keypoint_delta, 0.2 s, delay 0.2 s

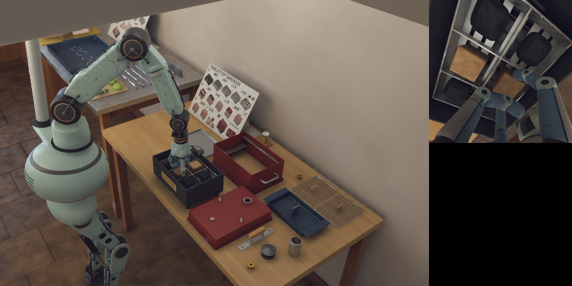R -114 1190 1479, 3 100 -1, -80 2 -60, 47, tips 0 28 102, 29 17 148, -28 17 148. Base. Camera 1301, 1 58 82, 100 -2 0

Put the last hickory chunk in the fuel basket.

R500500500506500504493501495i505503500m495503500 B500500500
